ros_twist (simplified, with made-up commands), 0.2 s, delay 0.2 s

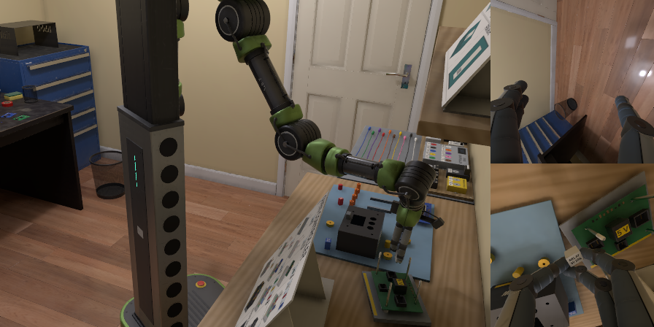R 219 -755 931, -12 0 -99, -91 -39 11, 0, tips 0 -12 142, 12 18 147, -12 -8 140. L 217 647 822, 54 41 -74, -62 -40 -67, 126, tips 0 75 145, 12 -74 147, -12 -74 147. Base. Camera -723 -1295 1620, 56 72 -41, 80 -60 3

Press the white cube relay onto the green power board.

right_twist: {linear: {x: -0.023, y: -0.009, z: -0.036}, angular: {x: -0.02, y: 0.01, z: 0.03}}
right_gripper: {position: 0.000}
right_thumb: {thumb_x: 0.000, thumb_y: 0.000, thumb_z: 0.000}
right_index: {index_x: 0.000, index_y: 0.000, index_z: 0.000}
right_middle: {middle_x: 0.000, middle_y: 0.000, middle_z: 0.000}
left_twist: {linear: {x: 0.000, y: 0.000, z: 0.000}, angular: {x: 0.00, y: 0.00, z: 0.00}}
left_gripper: {position: 0.126}
left_thumb: {thumb_x: 0.000, thumb_y: 0.000, thumb_z: 0.000}
left_index: {index_x: 0.000, index_y: 0.000, index_z: 0.000}
left_middle: {middle_x: 0.000, middle_y: 0.000, middle_z: 0.000}
cmd_vel: {linear: {x: 0.000, y: 0.000}, angular: {z: 0.00}}
